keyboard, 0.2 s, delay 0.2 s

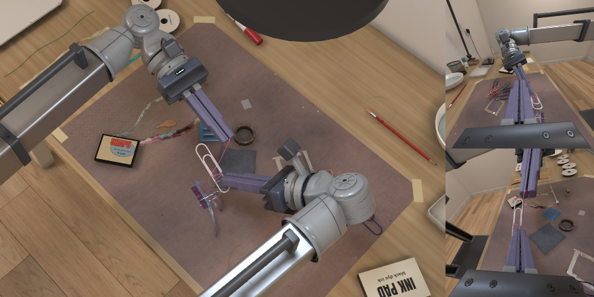R 19 946 423, -74 56 38, 62 34 71, 1. L 7 876 475, 61 27 -74, -77 0 -63, 1. Camera 1046, 0 89 46, 100 -1 0

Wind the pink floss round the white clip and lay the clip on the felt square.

R> x1 L> a27 f16 s17 i3 q5 j3 z4
